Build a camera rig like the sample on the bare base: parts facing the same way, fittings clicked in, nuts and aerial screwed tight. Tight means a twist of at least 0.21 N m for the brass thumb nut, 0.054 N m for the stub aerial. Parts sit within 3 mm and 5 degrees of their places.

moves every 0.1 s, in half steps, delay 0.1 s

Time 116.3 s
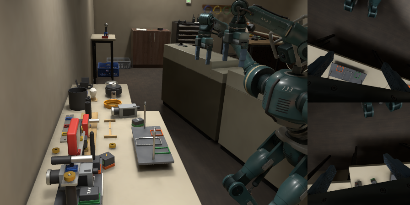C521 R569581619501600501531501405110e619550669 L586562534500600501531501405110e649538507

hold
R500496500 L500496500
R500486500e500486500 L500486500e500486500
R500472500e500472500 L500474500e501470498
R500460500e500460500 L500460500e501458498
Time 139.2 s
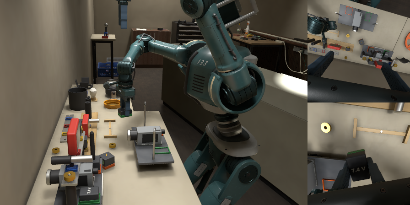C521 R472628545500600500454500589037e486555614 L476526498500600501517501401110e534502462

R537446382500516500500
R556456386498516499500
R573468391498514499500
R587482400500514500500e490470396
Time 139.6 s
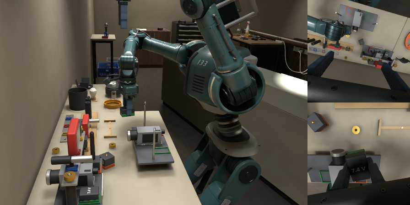C521 R481618520500600500464500593037e480549592 L476526498500600501517501401110e534502462

R599498408500514500500
R606520421500514500500
R606542432498516499500
R593568448499516497500
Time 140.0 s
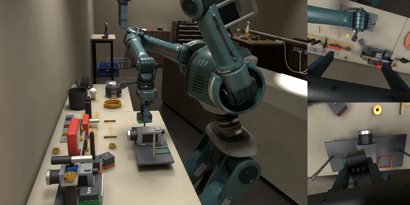C521 R499618504499600501472499596037e480546574 L476526498500600501517501401110e534502462

R573594465501514498500
R544592481500512500500
R519564494
R504532499
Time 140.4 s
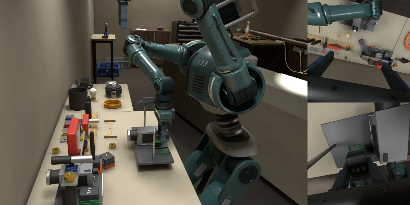C521 R515635495500600501482499598037e481554557 L476526498500600501517501401110e534502462

R500512500
hold
hold
hold
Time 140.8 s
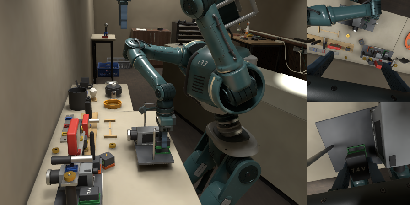C521 R515639495499600500483500599037e481556556 L476526498500600501517501401110e534502462

R498506499
R496512499
R496518499
R498518499
R500518500
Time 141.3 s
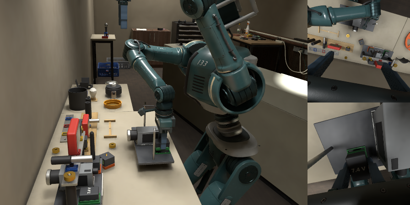C521 R515642495499600500483500599037e481557556 L476526498500600501517501401110e534502462

R500516500
R500516500
R500520500
R500526500
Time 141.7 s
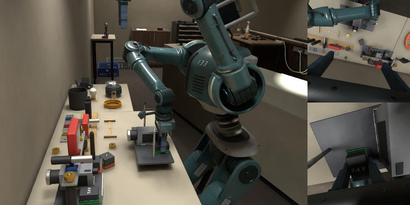C521 R515644495499600500483500598037e481559555 L476525499500600501517501401110e534502462

R500532500
hold
hold
R499522502
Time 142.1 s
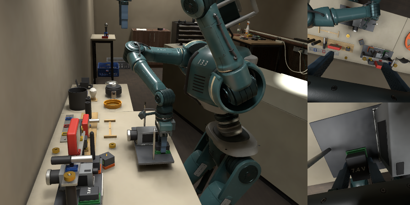C521 R515644495499600500483500598037e481559555 L476526499500600501517501401110e534502462

R499510502
R500502500
R500496500
hold
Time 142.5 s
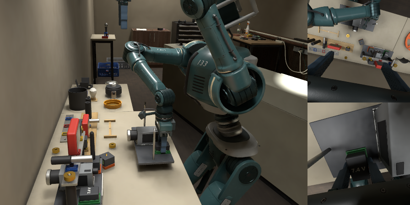C521 R515644495499600500483500598037e481559555 L476526498500600501517501401110e534502462

hold
R500500500500500500500
hold
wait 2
R500500500500500500512
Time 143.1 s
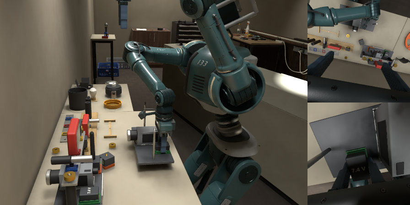C521 R515644495499600500483500598037e481559555 L476525498500600501517501401110e534502462

hold
hold
hold
hold
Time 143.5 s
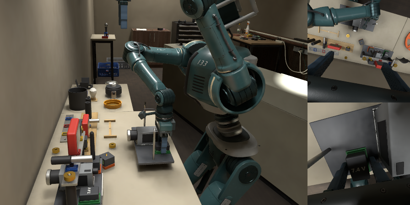C521 R515644495499600500483500598049e481559555 L476526498500600501517501401110e534502462

R500486500
R499470502499502497500 L500502500500500500460
R497442503499508497500 L498516499500510500460
R494416506501514498500 L497538497500524500460e488512467
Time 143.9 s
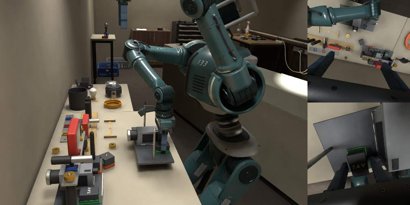C521 R515640495500600500484500599049e481558556 L476526498500600501516501401103e534502462

R475404524502524501500 L494572494500546500468e472528436
R452408543500536500500 L489602490500566500500e465536426
R428430565501542498500 L486620491500580500500e468540431
R415456580501544498500 L486628491501584498500e467544441
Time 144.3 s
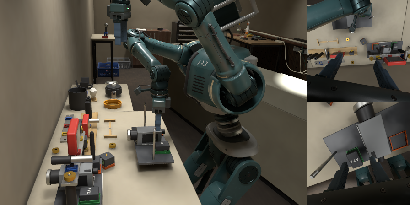C521 R508621501500600499505501600049e481548566 L474543497500600501479500402067e529507451

R409482586501544498500 L487628489501584498500e464550448
R405496585500544500500 L487628489500584500500e462554454
R404506587502544501500 L487628489500584500500e462558460
R404512587502544501500 L487628489500584500500e462562467
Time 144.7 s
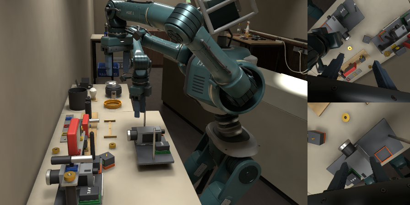C521 R489617519501600499536500593049e481546590 L471570495500600500426500432066e522517440

R405518585500544500500 L487628487500586500500e463566471
R405524585500544500500 L487630489500586500500e466568476
R408528582500542500500 L487628489500584500500e466570483
R413530579503540499500 L487628489500584500500e469572486
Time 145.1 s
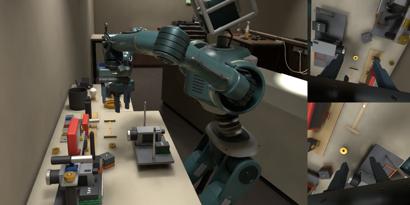C521 R469621537501600499564500577049e485549608 L468597492500600500401500487066e514531433

R431524564502532501500 L487628489500584500500e471572491
R452516543500522500500 L489628490500584500500e475574494
R476508522500512500500 L489626490502584501500e475576500
R491504508 L489620490502580501500e481570500
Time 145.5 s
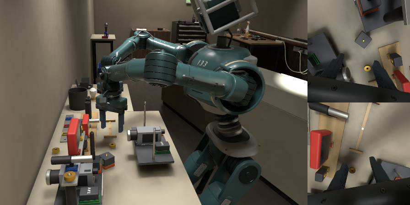C521 R456626549501600499578499562049e488553615 L465624490500600500411500547066e508546432

L492592493500558500500
L497556497500528500500
L498524499499510502500
hold
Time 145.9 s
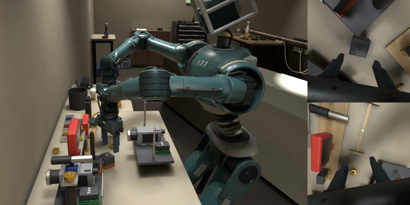C521 R455626549501600500579499561049e488554615 L464642489500600500433500574066e504559432

hold
hold
L499490489502498501500
L499484479
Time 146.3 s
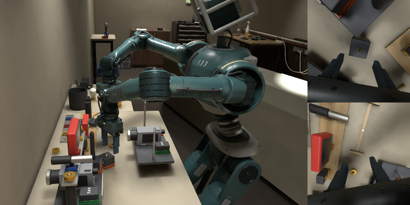C521 R455626549501600500579499562049e488554615 L464642488500600500433500574066e504559432

L498494480501498498500
L499510491
L501512498
hold
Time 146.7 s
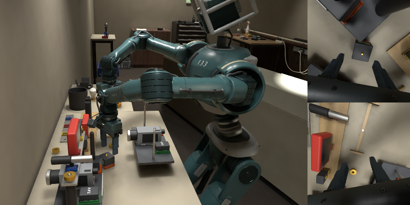C521 R455626549501600500579499562049e488554615 L463641485501600500432500574066e506559430

hold
hold
L498484499500492500500
L498468499500480500500
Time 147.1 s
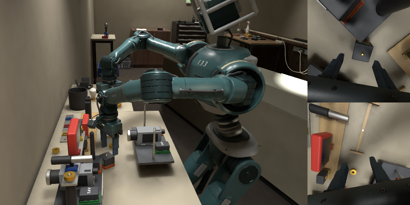C521 R455626549501600500579499562049e488554615 L463640485501600500431500572066e506558430

L500464500499448502500e508472496
L500474500499418502500e503474503
L500482500500400500500e503476503
L498482499500396500500e503478505
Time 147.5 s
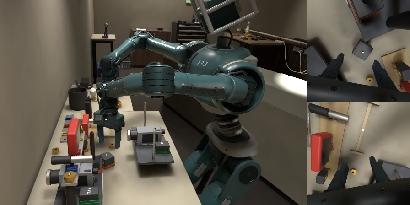C521 R455626549501600500579499562049e488554615 L463635485500600500407500538066e507554429

L498480499500394500500e503478505
L496482499500394500500e502480507
L494490498500394500500e501480509
L492502498500396500500e499488510
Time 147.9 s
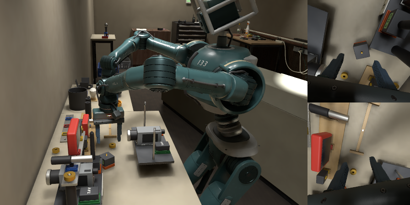C521 R455626549501600500579499562049e488554615 L462631485499600500411500454066e507549431

L492510499502394501500e496492511
L494518500500394500500e496494513
L496520499500394500500e495494515
L496520499500394500500e496494513
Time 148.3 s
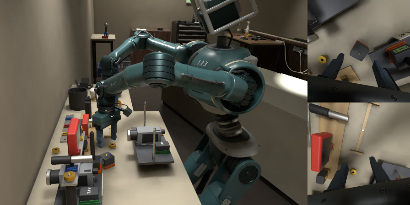C521 R455626549501600500579499562049e488554615 L461634485499600500467500405066e506547434

L496518499500394500500e496504505
L496518499500396500500e496514501
L498520499500396500500e495512503
L498518499502404501500e497516497
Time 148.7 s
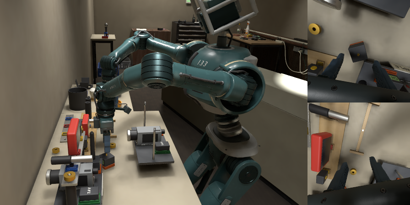C521 R455626549501600500579499562049e488554615 L460638484500600500533500406066e506548435

L498518499502434501500e497518495
L500520500500466500500e497518497
L500512500
L500504500
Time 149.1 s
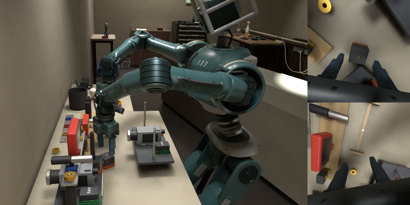C521 R455626549501600500579499562049e488553615 L460642484500600500568500427066e505552435

hold
hold
L499514502
L499528502
L501542503
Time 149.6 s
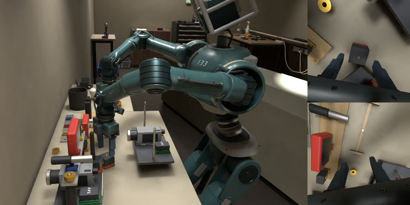C521 R455626549501600500579499562049e488553615 L460644485500600500568500427066e504554435

L500546500
L500542500500502500500
L500528500
L500514500
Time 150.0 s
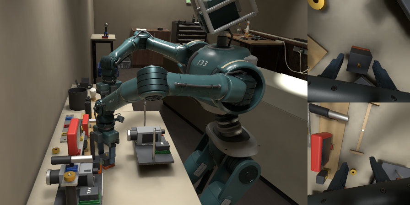C521 R455626549501600500579499562049e488553615 L460652485500600500567500426066e503559436

hold
hold
hold
L500500500500500500468
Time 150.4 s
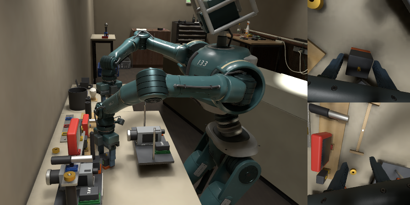C521 R455626549501600500579499562049e488553615 L460653485500600500567500426066e502560436

hold
hold
hold
hold
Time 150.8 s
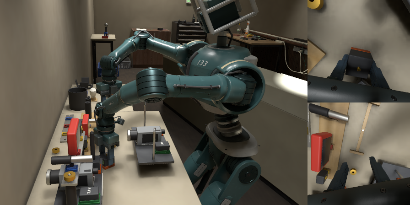C521 R455626549501600500579499562049e488553615 L460653485500600500567500426046e502560436

hold
L500492500500502500500
L500478500500506500500
L508450509500528500500
L520418521500562500500
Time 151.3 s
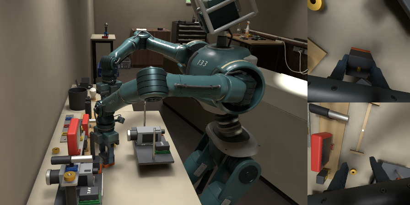C521 R455626549501600500579499562049e488553615 L460650485500600500564500424045e503559436

L532396536500588500500
L541394543500598500500
L547396549501602498500e515452501
L551398550501602498500e513454506
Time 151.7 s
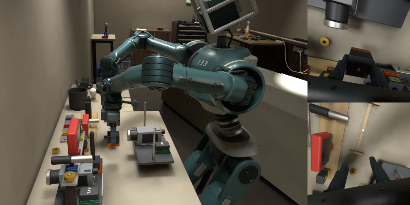C521 R455626549501600500579499562049e488554615 L469627494500600500497500400045e507547433

L552402555500602500500e511456512
L555406556500602500500e507462517
L559410559500602500500e503468522
L562414562500602500500e501472530
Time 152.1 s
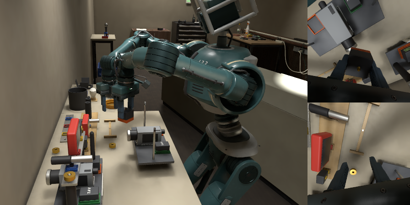C521 R455626549501600500579499562049e488553615 L481607506500600501430500428045e508539436

L566424568500602500500e496476539
L571434574501602498500e492480550
L574458577501600498500e486490561
L576494577500598500500e481506565
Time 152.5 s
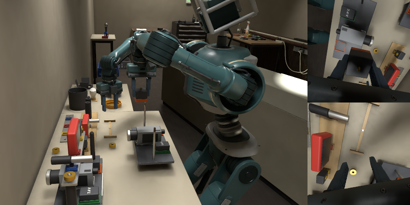C521 R455626549501600500579499562049e488553615 L493594519500600501401500485045e508535443

L568536569500598500500e473528563
L553576555500600500500e467550555
L538604540503600499500e468566546
L525618525503602499500e472574533
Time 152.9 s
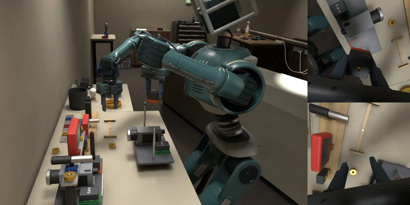C521 R455626549501600500579499562049e488553615 L507607533500600500421500562045e501543458

L517618514502600501500e477576524
L510616508502598501500e483572520
L505596504500578500500
L502562501500542500500
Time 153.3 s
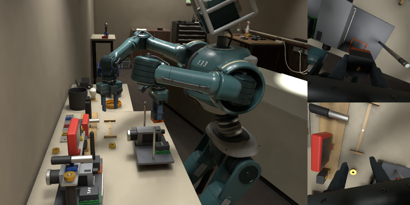C521 R455626549501600500579499562049e488554615 L509629535501600500472500596045e497555462

L500530500
hold
hold
L500498500500500500500
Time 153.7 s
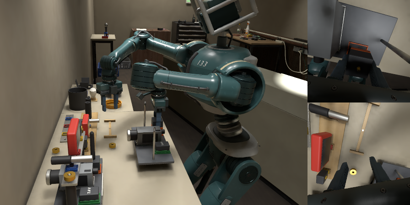C521 R455626549501600500579499562049e488554615 L510635535501600500483500598045e497561463

hold
L499500496
L499502489500502500500
L497508489
L498514493
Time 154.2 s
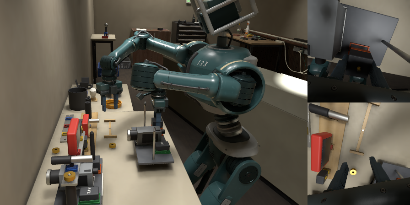C521 R455626549501600500579499562049e488554615 L509636533501600500484500599045e497561462

L501516498
L500518500
L500518500
L500516500
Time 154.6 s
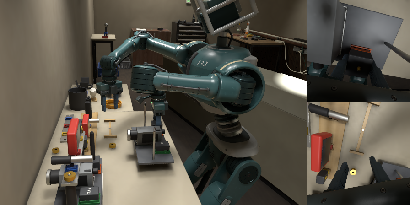C521 R455626549501600500579499562049e488554615 L509639533501600500484500599045e496562462

L500516500
L500520500
L500522500
L500530500
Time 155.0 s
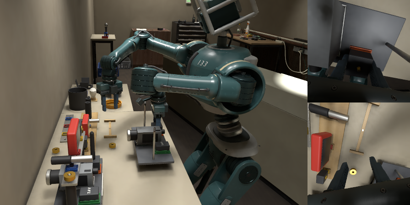C521 R456626549501600500579499562049e488554615 L509641533500600500484500599045e496564462

L500532500
hold
L501526498
L501514498
L501506498
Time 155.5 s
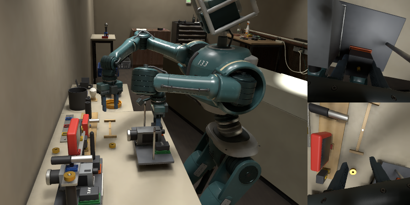C521 R456626549501600500579499562049e488554615 L509641533500600500484500599045e496564463

L500498500
L500494500
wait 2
L500500500500500500500
hold
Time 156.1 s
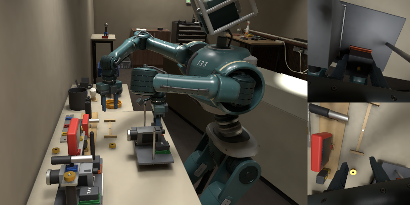C521 R455626549501600500579499562049e488554615 L509641533500600500484500599045e496564462

hold
hold
L500500500500500500512
hold
hold
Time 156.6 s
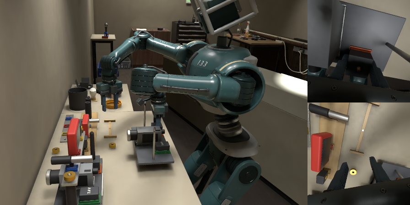C521 R455626549501600500579499562049e488554615 L509641533500600500484500599051e496564462

hold
R496498505500504500500 L500494500
R483494520500514500500 L501480498
R465488543499528502500 L499462497
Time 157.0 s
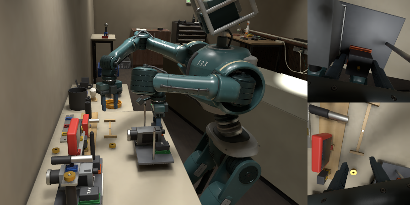C521 R455626550501600500580499560049e488554615 L509640533500600500484500599057e496564462

R441482571499546502500 L498442499
R423478593500560500500 L502428488500496500500
R416478603500566500500 L509424459500488500500
R416482603500566500500 L517430430500484500500
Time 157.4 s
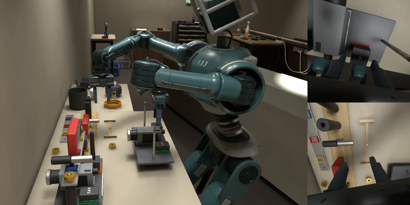C521 R439621569500600499597500522049e492554622 L510625530500600500480500598057e498556456

R415488605500566500500 L522440408500480500500e529458406
R419500600502564501500 L523450396498480499500e539464395
R430518585502558501500 L524458394499480497500e548474392
R449532561502544501500 L523466404499482497500
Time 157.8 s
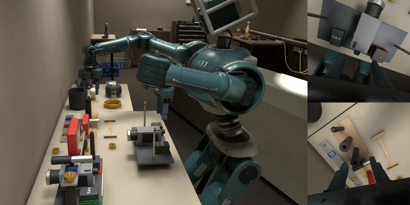C521 R425620587500600499598500481049e491556622 L514615512500600500468499595057e503550441

R473534531502526501500 L517476430500488500500
R491530510 L510486457500492500500
R498516499499502502500 L504494480
hold
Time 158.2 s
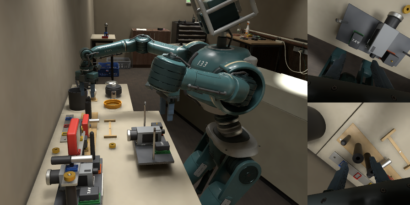C521 R420627593500600500594500465049e489560620 L517610499500600501460499592057e512548423

hold
hold
R503522505503500499500
R503544509
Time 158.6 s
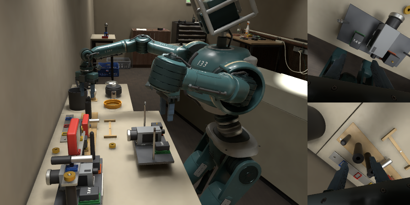C521 R420627593499600499594501465049e489560620 L517610499500600501460499592057e512547424

R502552507
R501544503
R500526500
hold
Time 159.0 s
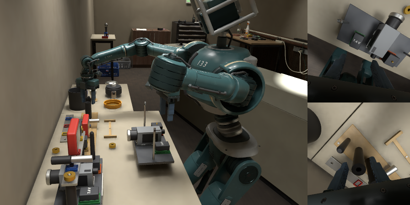C521 R420637594500600501594500465049e489563620 L517610499500600501460500592057e512548424

R500500500
hold
R500500500500500500466
hold
hold
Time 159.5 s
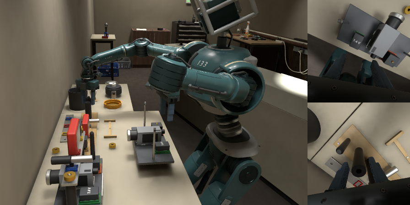C521 R420637594500600500594500465042e489564620 L517610499500600501460499592057e512548424

hold
hold
hold
R500498500
R500486500
